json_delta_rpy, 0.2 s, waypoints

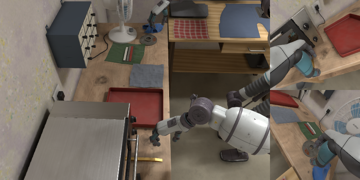R 661 -380 933, 0 -1 -100, 89 45 0, 47, tips 21 24 153, 30 92 155, 6 92 155. L 619 511 913, 0 0 -100, -99 -14 0, 55, tips 21 -20 153, 30 -96 155, 6 -96 155. Base. Camera 677 1075 1855, 8 -67 -74, -100 -7 -4

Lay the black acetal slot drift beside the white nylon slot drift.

{"right": {"position": {"x": 0.3, "y": 0.4, "z": 0.6}, "rotation": {"roll": -0.1, "pitch": 0.0, "yaw": 0.0}, "thumb": {"thumb_x": 0.1, "thumb_y": -0.3, "thumb_z": 0.0}, "index": {"index_x": 0.0, "index_y": 0.1, "index_z": 0.0}, "middle": {"middle_x": 0.0, "middle_y": 0.1, "middle_z": 0.0}}, "left": {"position": {"x": 0.2, "y": 48.9, "z": -8.0}, "rotation": {"roll": 0.3, "pitch": -0.7, "yaw": 1.6}, "thumb": {"thumb_x": 0.1, "thumb_y": -0.6, "thumb_z": 0.0}, "index": {"index_x": 0.0, "index_y": 0.6, "index_z": 0.0}, "middle": {"middle_x": 0.0, "middle_y": 0.7, "middle_z": 0.2}}, "base": {"forward": 0.0, "left": 0.1, "turn_left": 0.0}}
